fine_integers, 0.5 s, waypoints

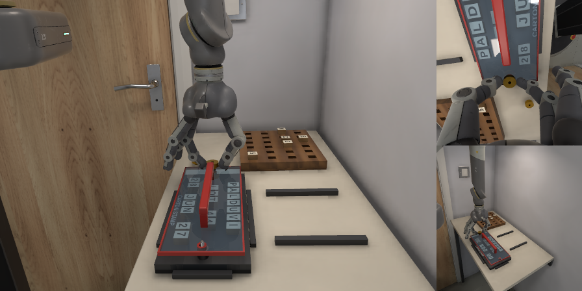R 430 71 63, 0 0 -100, -93 37 0, 28, tips 0 -26 176, 30 94 176, 0 25 178, -30 94 176. Camera 347 -590 354, 13 92 -36, 99 -16 -4
42963,7148,6328,17545,-26018,-27,2755,0,-2616,17581,3034,9438,17583,0,2469,17805,-3034,9444,17609

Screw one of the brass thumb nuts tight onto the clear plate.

42927,7064,6357,27893,-14505,-68,847,0,-2197,17584,3034,12447,15678,0,2034,17807,-3034,12444,15709
